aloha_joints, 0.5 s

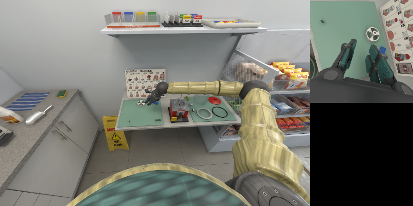R joints 88 52 81 114 68 50 18, 766 -123 162, 43 36 -83, 76 -63 12, 35. Torso joints 769. Base. Head -14 44. Camera 130 -20 761, 70 -17 -70, -24 -97 0
[1.527, 0.908, 1.414, 1.992, 1.181, 0.874, 0.306, 0.31, 0.769, 0.000, 0.000, 0.000, -0.242, 0.768]

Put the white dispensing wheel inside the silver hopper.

[1.381, 0.692, 1.506, 1.742, 0.802, 0.870, 0.914, 0.31, 0.769, 0.000, 0.000, 0.001, -0.242, 0.768]
